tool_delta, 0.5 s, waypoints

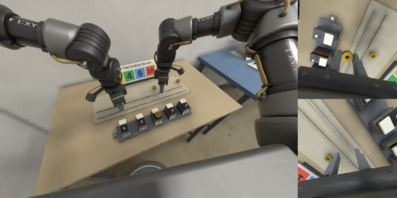R 73 411 422, 0 100 -1, -7 -1 -100, 42. L -138 391 278, 0 100 1, -49 -1 87, 29. Base. Head -10 50. Camera 1364, 0 77 64, 100 0 0

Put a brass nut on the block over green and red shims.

R464419534501500416500 L521418496501500500471 B500500500 E499500
